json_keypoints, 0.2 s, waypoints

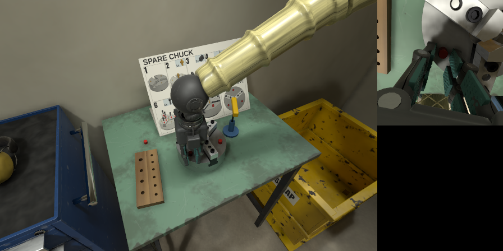R 606 -123 90, 1 1 -100, -37 -93 -1, 24. Camera 297 52 582, 61 -34 -71, -52 -85 -4
{"arm": {"points": [605.2, -124.4, 209.7, 613.9, -103.0, 90.0, 598.0, -143.5, 89.5]}}

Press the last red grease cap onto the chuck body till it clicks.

{"arm": {"points": [606.4, -121.8, 222.9, 616.0, -101.3, 103.1, 599.4, -141.6, 102.8]}}
